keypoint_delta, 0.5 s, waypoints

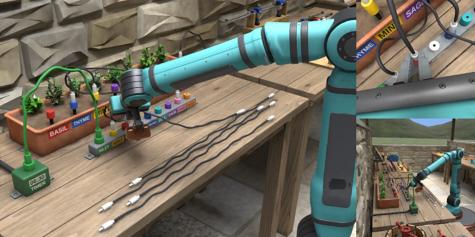R -160 634 1249, -23 70 67, 94 0 33, 12. Camera 1527, 0 46 89, 100 -1 0

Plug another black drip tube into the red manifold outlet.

R499511500511502503490502495
